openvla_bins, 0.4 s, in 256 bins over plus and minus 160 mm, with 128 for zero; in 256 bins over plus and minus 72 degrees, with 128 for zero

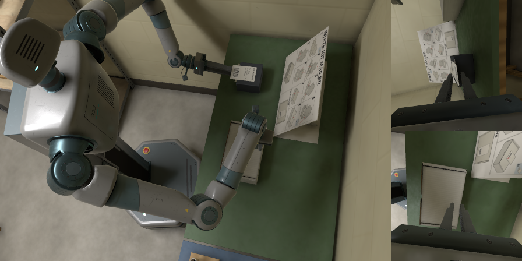R 250 69 1382, 20 35 91, 95 16 -27, 18. L 157 -283 1600, 97 23 -4, -4 31 95, 26. Camera 1483, -17 -35 -92

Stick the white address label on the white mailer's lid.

128 128 128 128 128 128 35 135 129 126 128 128 127 51
